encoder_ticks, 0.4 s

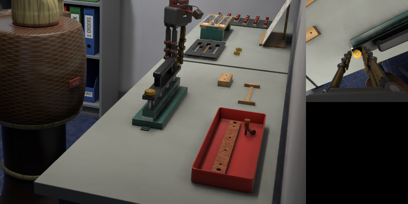R joints -17 11 38 98 0 32 -152, 512 150 119, 1 0 -100, -18 -98 0, 37. Torso joints 257. Base. Camera 1203 -1258 574, -45 82 -36, 87 49 5
1853,2174,2477,3167,2050,2415,314,37,257,0,0,2048

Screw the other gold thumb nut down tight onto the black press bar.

1853,2173,2477,3168,2048,2415,389,20,257,0,0,2048
